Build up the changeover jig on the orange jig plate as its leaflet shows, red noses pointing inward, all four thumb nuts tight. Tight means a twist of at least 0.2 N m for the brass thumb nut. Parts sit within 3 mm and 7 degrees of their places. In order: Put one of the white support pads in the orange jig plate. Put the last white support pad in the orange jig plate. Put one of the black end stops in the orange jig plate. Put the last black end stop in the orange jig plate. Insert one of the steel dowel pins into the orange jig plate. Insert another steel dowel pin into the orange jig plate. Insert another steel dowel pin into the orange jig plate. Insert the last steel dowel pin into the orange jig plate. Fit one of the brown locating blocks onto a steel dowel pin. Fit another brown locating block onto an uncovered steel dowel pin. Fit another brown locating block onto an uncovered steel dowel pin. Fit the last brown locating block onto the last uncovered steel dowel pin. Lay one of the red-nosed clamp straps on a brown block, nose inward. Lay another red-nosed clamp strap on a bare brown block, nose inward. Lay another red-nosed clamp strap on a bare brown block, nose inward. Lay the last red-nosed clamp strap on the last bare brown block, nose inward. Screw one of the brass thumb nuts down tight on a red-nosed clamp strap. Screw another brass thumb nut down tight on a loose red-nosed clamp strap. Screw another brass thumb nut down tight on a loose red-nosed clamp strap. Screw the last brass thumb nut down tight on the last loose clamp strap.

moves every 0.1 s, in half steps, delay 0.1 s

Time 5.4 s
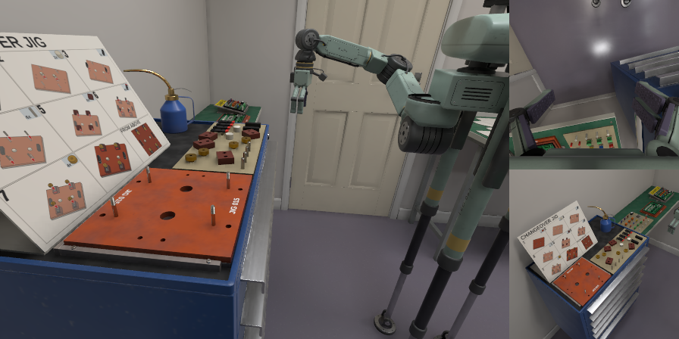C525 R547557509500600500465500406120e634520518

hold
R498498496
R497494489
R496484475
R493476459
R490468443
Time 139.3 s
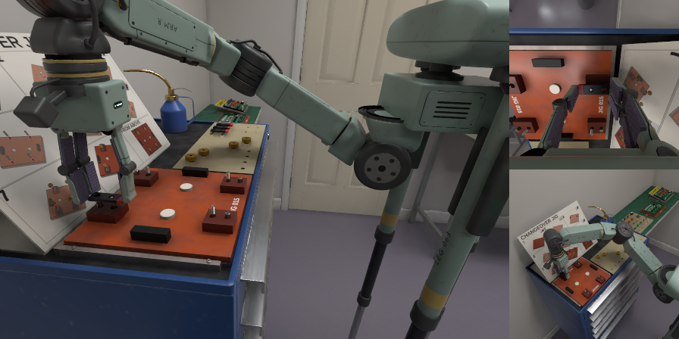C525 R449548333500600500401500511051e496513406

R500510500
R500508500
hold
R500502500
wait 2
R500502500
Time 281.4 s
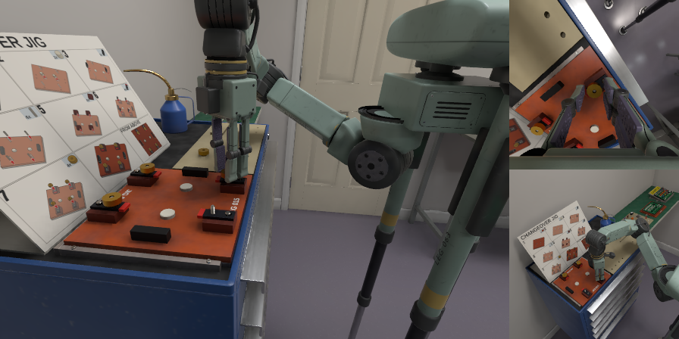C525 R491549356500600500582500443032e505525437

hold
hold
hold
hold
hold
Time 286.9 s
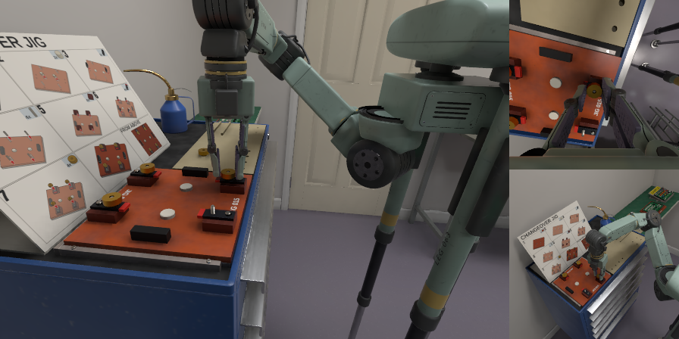C525 R491549356500600500599500513030e519507440

R500502500500402500500e453558496
R501500499500398500500
R500500500500400500500e468538490
R500500500500396500500e480524493
R500500500500396500500e493508496
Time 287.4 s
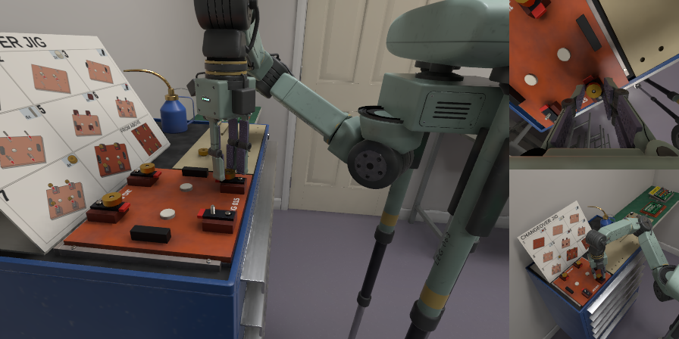C525 R491549356500600500556500583032e509520439

R500500500500398500500e501498499
R500500500500398500500e500500500
R500500500500406500500e501498501
R500500500500440500500
hold
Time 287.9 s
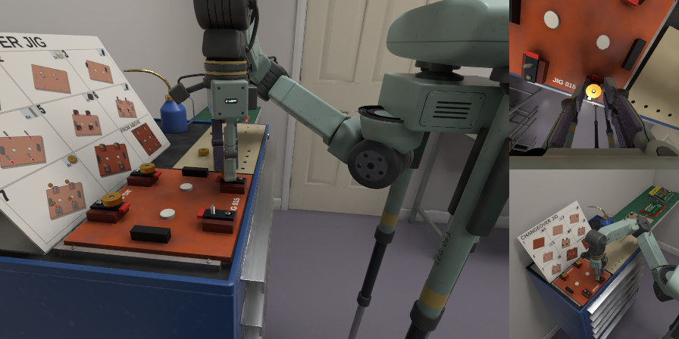C525 R491549356500600500467500594032e508521439

hold
R500500500500500500482
hold
hold
R500502500
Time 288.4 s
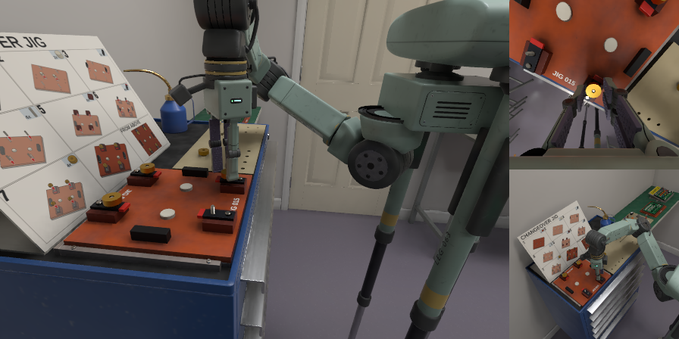C525 R491549356500600500457500590027e508521438

hold
hold
hold
hold
R499502501501508501500
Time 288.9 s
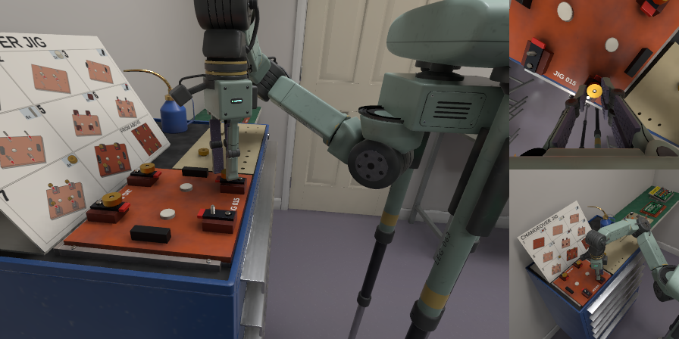C525 R491549356500600500457500590023e508522438

R499500501501540501500
R499500501500578500500
R500500503500598500500
R500500503500600500500e527466506
R501500501501600499500e506492500
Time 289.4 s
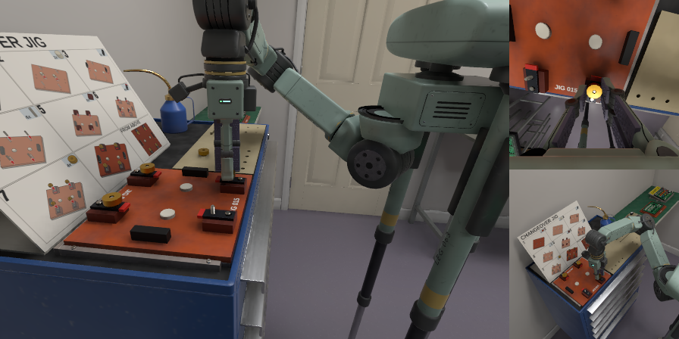C525 R491549356500600499501501600024e514514440

R499500501501600499500e506492500
R500500503500600500500e506492500
R501500501501594501500e504496501
R500500500501558499500
R500500500501526499500e500498497
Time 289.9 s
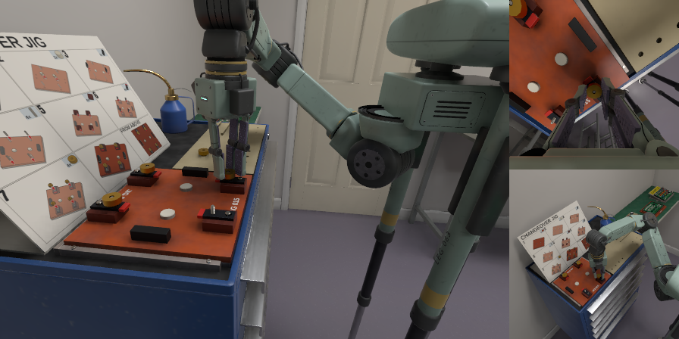C525 R491549356500600500581500559024e515512440

hold
hold
R500500503500520500500
R500500503500540500500e517480502
R500500503500550500500e504494501
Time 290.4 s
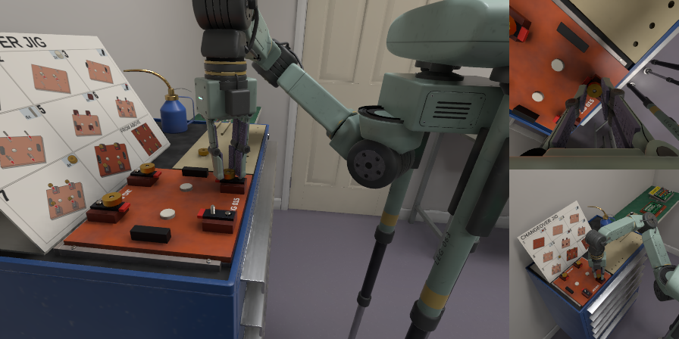C525 R491549356500600500586500550023e516511440

R500500503501548501500e499502499
R501500501500532500500
hold
hold
R500500500501502499510
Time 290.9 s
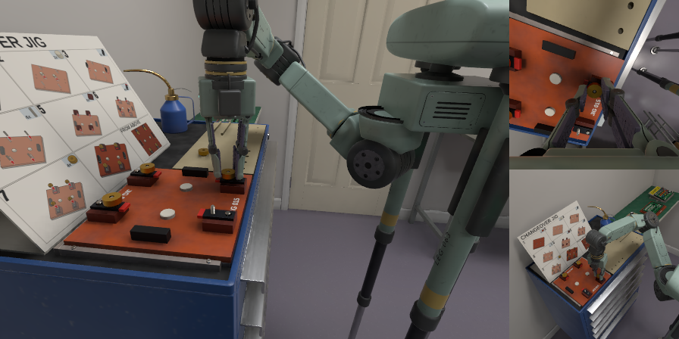C525 R491549356500600499598500521023e516511440

hold
R500500500500500500500
hold
hold
hold
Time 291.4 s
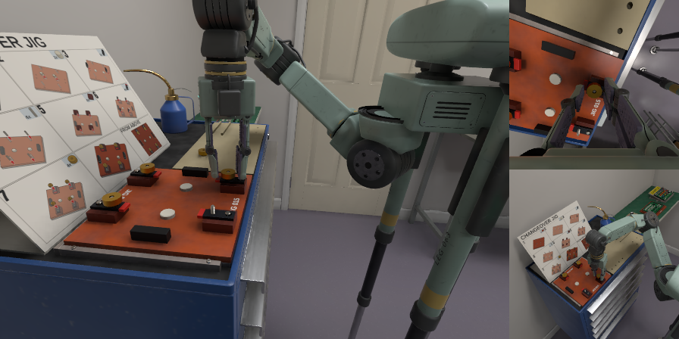C525 R491549356500600500598500521033e517510440

R500496500
R500490500
R500480500
R500474500500498500500
R499476504500488500500
R495484512500474500500
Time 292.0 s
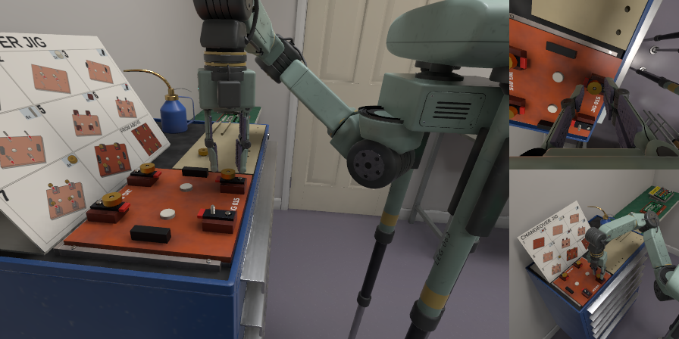C525 R491544356500600500597500522033e517509439

R490494523500454500500
R485498535500434500500e475550516
R479500545500414500500e468568517
R475500552501400501500e487552523
R474502557501396501500e514522529
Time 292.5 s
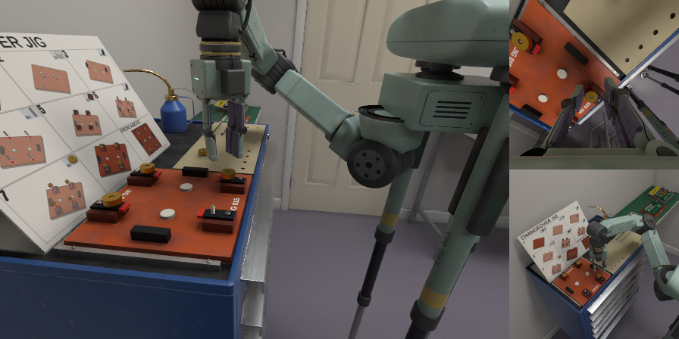C525 R488543364500600499576500565033e512519443

R476500557501396501500e529504531
R475500558500392500500e521514527
R474500560500388500500e521514527
R472500558501390501500e526504525
R472500561501386501500e531496525
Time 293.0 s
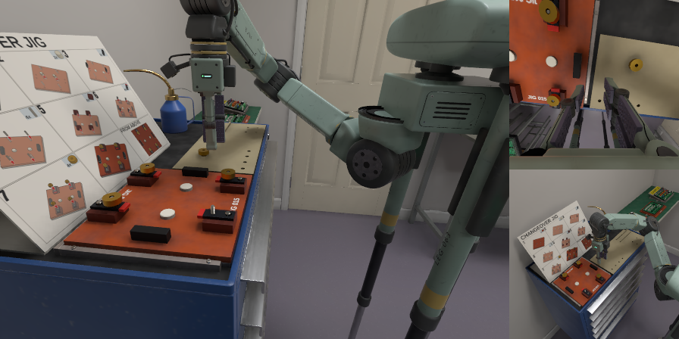C525 R481543379500600499488501599033e517524450

R474510560500386500500e528504525
R475520558500390500500e526514525
R478522552501400501500e528506522
R481518542501414501500e535486518
R487512526501438501500e533474511
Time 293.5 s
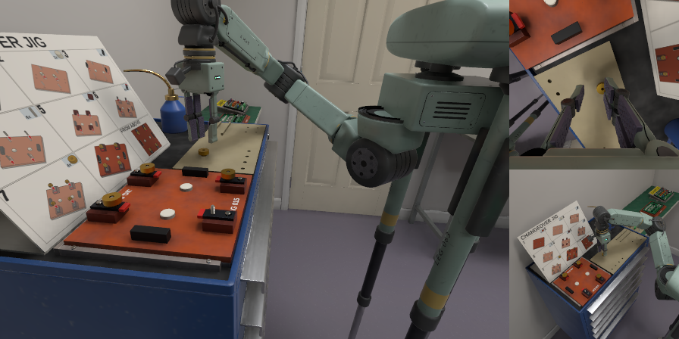C525 R473547396500600500407500536033e527525458

R494508516500460500500e526478507
R496504507500478500500e516486503
R497502503
R500502500
hold
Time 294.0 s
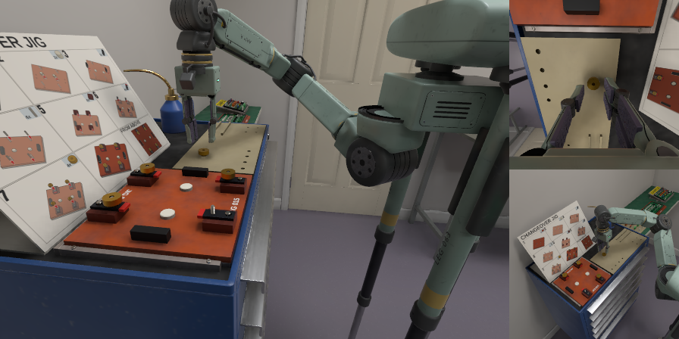C525 R472548399500600500401500510033e530522459

hold
R501512499
R501524499
R500526500
R500522500
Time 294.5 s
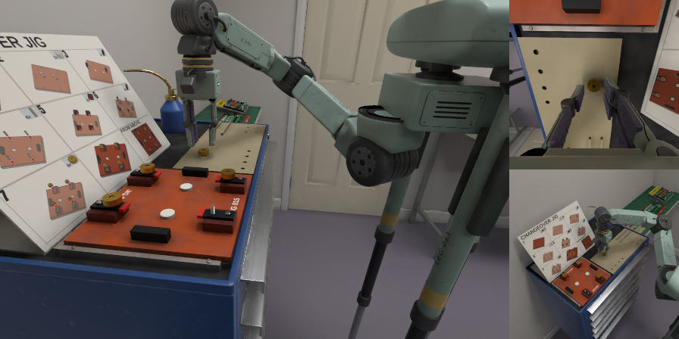C525 R472552399500600500401500510033e530523460

R500518500
R500514500
R500510500
hold
hold
